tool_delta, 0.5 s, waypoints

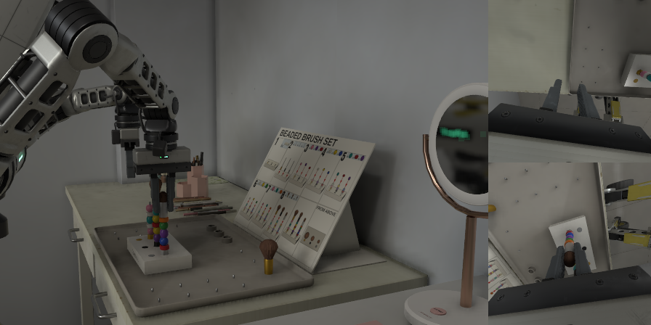R -169 258 1051, 0 100 0, -94 0 -34, 17. L -301 240 1355, 0 100 0, 24 0 -97, 30. Base. Camera 1147, 0 16 99, 100 0 0

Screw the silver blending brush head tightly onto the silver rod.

R500500500500500395515 L500500500 B500500500
